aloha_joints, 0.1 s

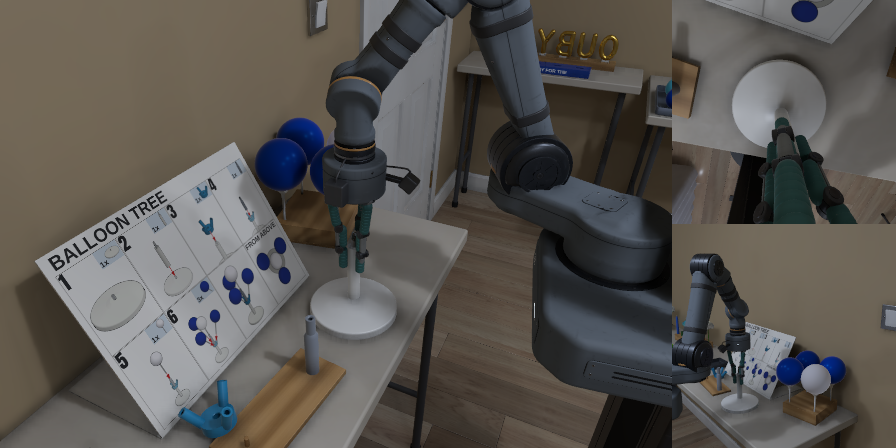R joints 30 -48 13 130 -11 43 -43, 451 3 894, 0 0 -100, 76 -65 0, 21. Torso joints 706. Base. Camera 247 729 1440, 26 -81 -53, -95 -30 -1
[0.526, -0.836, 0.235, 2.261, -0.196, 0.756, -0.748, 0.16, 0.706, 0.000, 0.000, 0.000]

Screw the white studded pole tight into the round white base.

[0.476, -0.766, 0.217, 2.291, -0.189, 0.732, -0.299, 0.10, 0.706, 0.000, 0.000, 0.000]
